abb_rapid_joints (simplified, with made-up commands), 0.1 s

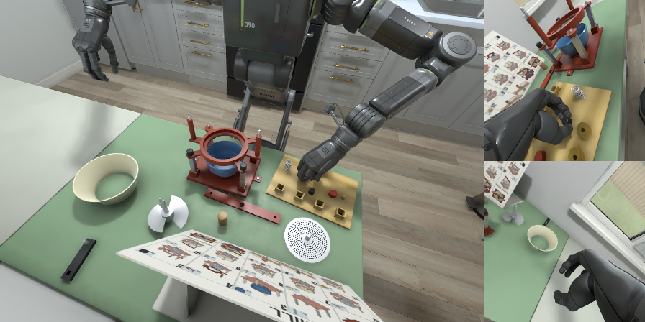R joints 122 88 -111 125 71 -66 41, 412 -373 231, 0 0 -100, 100 -1 0, 34, tips 15 22 124, 24 71 125, 7 71 125, -10 40 66, -22 39 60. L joints 51 72 -73 111 75 -37 -9, 410 272 23, -1 0 -100, -70 72 0, 10, tips 15 -34 124, 23 -58 125, 7 -60 125, -9 -40 61, -21 -40 55. Torso joints 271. Base. Camera 866 191 562, -62 -19 -76, -32 95 3
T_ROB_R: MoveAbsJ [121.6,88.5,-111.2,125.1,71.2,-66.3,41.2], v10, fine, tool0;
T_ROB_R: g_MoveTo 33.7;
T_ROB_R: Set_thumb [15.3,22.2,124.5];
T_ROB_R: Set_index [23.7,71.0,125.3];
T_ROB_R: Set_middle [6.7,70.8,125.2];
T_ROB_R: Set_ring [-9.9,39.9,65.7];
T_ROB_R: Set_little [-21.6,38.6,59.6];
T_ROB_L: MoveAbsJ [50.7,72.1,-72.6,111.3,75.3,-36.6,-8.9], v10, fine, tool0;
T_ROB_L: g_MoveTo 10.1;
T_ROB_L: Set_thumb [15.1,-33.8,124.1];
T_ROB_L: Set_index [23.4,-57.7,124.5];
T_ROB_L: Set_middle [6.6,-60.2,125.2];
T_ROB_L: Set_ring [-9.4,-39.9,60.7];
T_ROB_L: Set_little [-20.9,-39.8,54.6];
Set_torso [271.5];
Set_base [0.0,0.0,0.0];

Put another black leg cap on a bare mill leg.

T_ROB_R: Set_thumb [15.5,22.2,124.4];
T_ROB_R: Set_index [23.8,70.9,125.2];
T_ROB_R: Set_middle [6.7,70.9,125.2];
T_ROB_R: Set_ring [-10.0,39.9,65.6];
T_ROB_R: Set_little [-21.1,39.1,59.3];
T_ROB_L: MoveAbsJ [50.9,72.2,-72.5,111.3,75.6,-36.8,-9.1], v10, fine, tool0;
T_ROB_L: g_MoveTo 0.0;
T_ROB_L: Set_thumb [15.1,-41.8,122.1];
T_ROB_L: Set_index [22.7,-54.6,123.2];
T_ROB_L: Set_middle [6.4,-55.7,123.4];
T_ROB_L: Set_ring [-9.5,-40.0,58.5];
T_ROB_L: Set_little [-20.8,-39.8,53.1];
Set_base [0.1,0.0,0.0];
